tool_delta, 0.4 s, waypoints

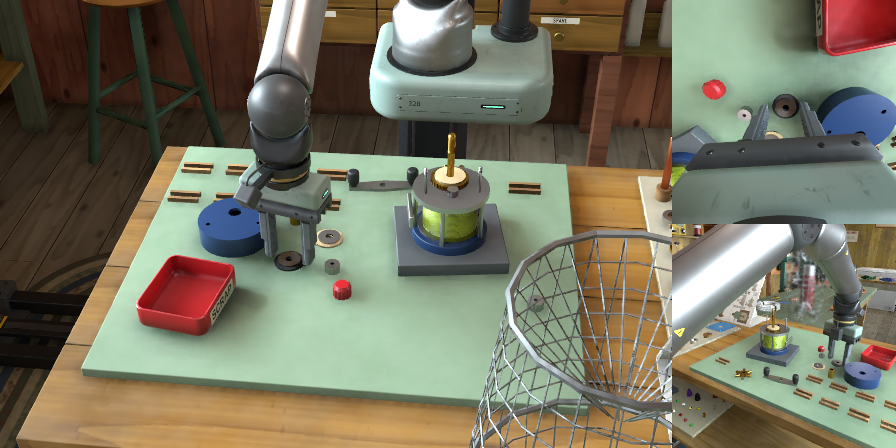R -88 819 1054, 0 100 0, -92 0 38, 44. Base. Camera 855, -2 59 80, 100 3 0

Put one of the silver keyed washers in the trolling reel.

R500500507500500500500
